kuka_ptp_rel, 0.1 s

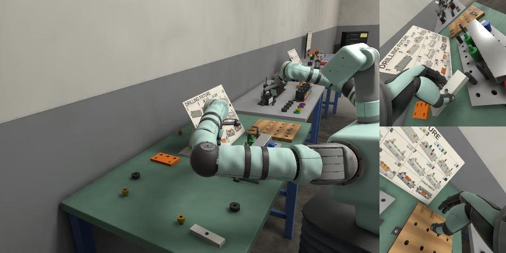R joints 91 77 -55 92 106 -89 59, 618 -299 193, -1 0 -100, 100 8 -1, 34, tips 13 16 104, 20 63 106, 6 63 105. L joints 83 72 -53 109 108 -75 37, 545 164 129, 1 0 -100, -74 68 -1, 21, tips 16 -20 104, 20 -55 105, 5 -54 105. Torso joints 174. Base. Camera -171 914 589, 72 -61 -34, -66 -75 -4

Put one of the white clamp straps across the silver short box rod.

R: GRIP(33.9)
L: PTP_REL {A1 0.41, A2 -0.63, A3 0.54, A4 0.46, A5 2.03, A6 -0.47, A7 -2.56}
L: GRIP(5.8)
